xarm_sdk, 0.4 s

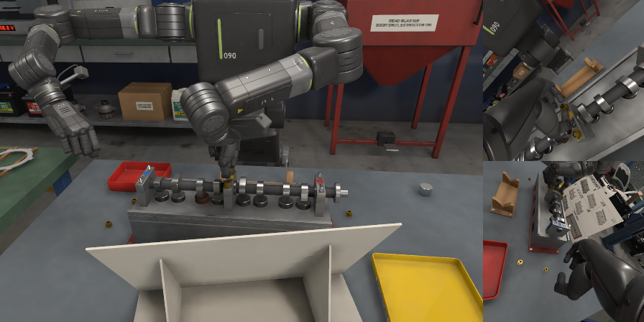R 410 -343 183, 0 0 -100, 49 87 0, 12, tips 18 28 106, 18 66 108, 7 44 74, -10 40 66, -22 39 60. L 415 4 162, -1 -1 -100, 100 -8 -1, 9, tips 18 -30 106, 18 -64 108, 6 -43 74, -10 -40 66, -21 -39 60. Base. Camera 1079 128 582, -86 -13 -50, -13 99 -2
right.set_servo_cartesian([410.4, -343.5, 182.6, -179.9, -0.1, 150.5])
right.set_gripper_position(106)
right.move_thumb(17.7, 27.8, 106.2)
right.move_index(17.7, 65.9, 107.7)
right.move_middle(6.6, 43.8, 74.0)
right.move_ring(-10.1, 40.2, 65.8)
right.move_little(-21.5, 39.4, 59.7)
left.set_servo_cartesian([415.3, 4.2, 161.5, -179.6, 0.7, 85.2])
left.set_gripper_position(77)
left.move_thumb(17.7, -30.1, 106.1)
left.move_index(17.9, -64.1, 107.6)
left.move_middle(5.9, -43.4, 74.1)
left.move_ring(-10.1, -40.5, 66.1)
left.move_little(-20.9, -38.9, 59.6)
base.move(0.0, 0.0, 0.0)

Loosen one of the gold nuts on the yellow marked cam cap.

right.set_servo_cartesian([410.5, -343.3, 182.4, -179.9, -0.1, 150.5])
right.set_gripper_position(108)
right.move_thumb(17.6, 27.9, 106.2)
right.move_index(17.8, 65.8, 107.8)
right.move_middle(6.6, 43.8, 74.1)
right.move_ring(-10.1, 40.3, 65.4)
right.move_little(-21.1, 39.5, 59.1)
left.set_servo_cartesian([415.1, 5.7, 162.0, -179.8, 0.2, 60.8])
left.set_gripper_position(81)
left.move_thumb(18.2, -29.7, 106.1)
left.move_index(18.4, -64.3, 107.6)
left.move_middle(5.8, -43.7, 73.7)
left.move_ring(-10.1, -40.4, 65.8)
left.move_little(-21.0, -39.1, 59.1)
base.move(0.1, 0.0, 0.0)
